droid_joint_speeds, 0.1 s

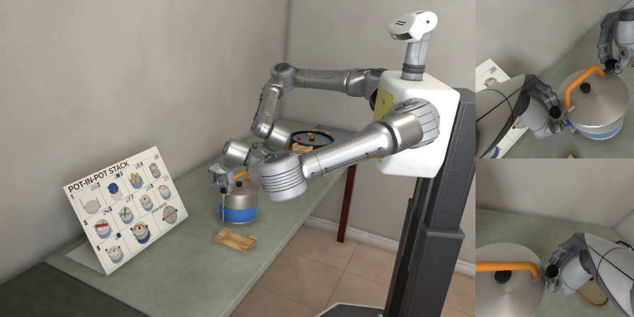R joints 81 43 -96 110 -125 96 -26, 538 -169 141, 12 6 -99, 46 -89 0, 31, tips 15 27 133, 26 74 136, 7 74 135, -11 44 70. L joints 65 40 -82 103 50 -43 47, 632 -13 141, -9 -10 -99, -71 70 -1, 31, tips 15 -27 134, 26 -74 135, 7 -75 135, -11 -44 70. Torso joints 795. Base. Camera 439 1290 822, 10 -92 -39, -99 -13 4

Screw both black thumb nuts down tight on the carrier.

[0.00, 0.00, 0.00, 0.00, 0.00, 0.00, 0.00, 0.67, 0.000, 0.000, 0.000, 0.000, 0.000, 0.000, 0.000, 0.000, 0.000, 0.000, 0.000, 0.000, -0.01, 0.01, 0.00, 0.00, 0.00, 0.01, -0.01, 0.70, 0.002, -0.010, 0.009, 0.000, 0.000, 0.000, 0.000, 0.000, 0.000, 0.000, 0.000, 0.000, 0.000, 0.000, 0.000, 0.00]
